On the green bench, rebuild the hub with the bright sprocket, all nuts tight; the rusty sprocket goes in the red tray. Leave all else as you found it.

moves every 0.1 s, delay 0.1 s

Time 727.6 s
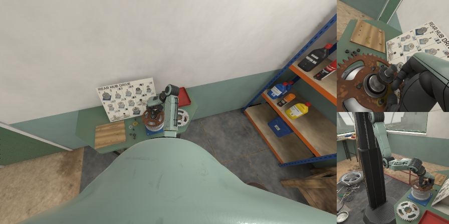C558 R478688368500600500402500520000t522541628i525568631m508552589r486548579e505655285 E497558

R500497500t501505498i501496498
R500496500m500500496r500500497
R500495500t500504499m500500496r500500497
R499493501t500503499i500497499m500500496r500500497
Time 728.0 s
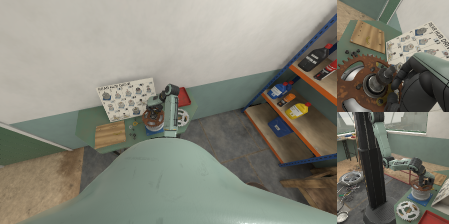C558 R478686368500600500402500520000t522541629i525569631m508552583r486549574e505655285 E497558

R499491501m500501497r500501497
R494489504500499500500
R487487508500498500500m500501498
R477488512499497499500
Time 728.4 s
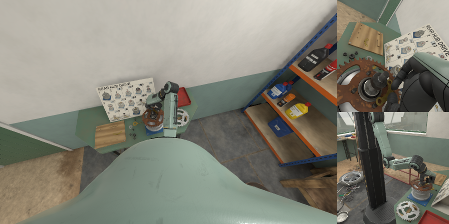C558 R475681370500600500402500518000t522541629i524568631m508553580r486550572e504654289 E497558

R467490514499496500500
R460493510500496500500
R457497502500496500500t501504499i501496498r500501499
R454501493501497501500
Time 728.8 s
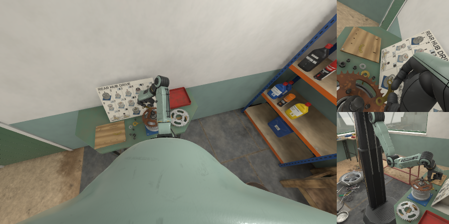C558 R459678373501600499401501512000t522541629i525568631m508553579r486550571e498650295 E497558

R452506485501498501500t501505498i501495497m500501498r500501498
R451512480r500501497
R452517479500498500500t500506497i501494497m500501498
R455523479t500507497i501493497m500500498
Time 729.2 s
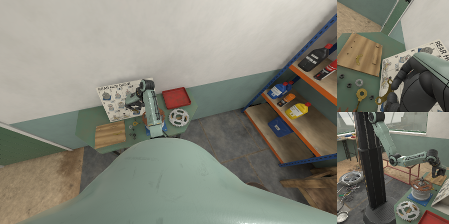C558 R437683366501600499400501509001t523541629i525568631m508554577r486551568e490652290 E497558

R457527480501498501500
R459530480501498501500i501493496m500500499
R460533481501498501500
R460533482500498501500
